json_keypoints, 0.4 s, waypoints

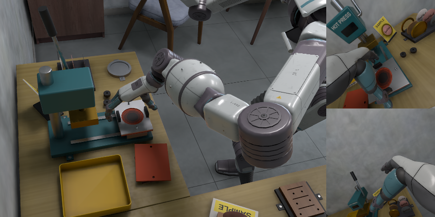R 717 -92 431, 22 89 -41, 96 -12 25, 119, tips 21 -14 152, 30 130 154, 6 130 155. L 640 246 82, -2 0 -100, -96 -27 1, 119, tips 22 26 145, 30 -141 147, 6 -140 148. Camera 621 1085 1017, -7 -68 -73, -100 1 9
{"right": {"points": [690.4, -198.2, 479.6, 650.0, -83.1, 413.6, 783.6, -100.4, 448.2], "thumb": [21.3, -13.5, 151.9], "index": [30.0, 129.6, 153.6], "middle": [5.7, 130.2, 154.5]}, "left": {"points": [641.8, 245.4, 202.2, 573.2, 227.0, 83.1, 706.9, 264.8, 81.3], "thumb": [21.6, 26.4, 144.6], "index": [30.0, -141.3, 146.9], "middle": [5.9, -140.3, 148.5]}}

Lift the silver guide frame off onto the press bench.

{"right": {"points": [690.0, -198.9, 479.7, 649.7, -83.8, 413.7, 783.2, -101.0, 448.4]}, "left": {"points": [638.9, 245.9, 197.6, 572.3, 226.6, 77.5, 705.7, 265.6, 77.7], "thumb": [21.6, 19.4, 148.6], "index": [30.0, -135.3, 150.9], "middle": [5.9, -135.9, 151.6]}}
